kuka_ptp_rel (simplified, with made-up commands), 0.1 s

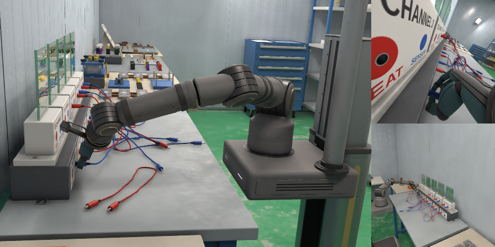R joints -55 72 -60 66 12 63 124, 606 88 35, 41 -10 -91, -14 -99 4, 3, tips 11 29 90, 15 50 92, 6 38 53. Torso joints 538. Base. Camera 504 1140 439, -16 -95 -26, -99 15 5

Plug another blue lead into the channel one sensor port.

PTP_REL {A1 -1.06, A2 -0.70, A3 -0.88, A4 2.06, A5 1.16, A6 -1.72, A7 -2.28}
GRIP(5.0)
SET_thumb({thumb_x -0.1, thumb_y -1.9, thumb_z 0.1})
SET_index({index_x -0.1, index_y 1.8, index_z 0.2})
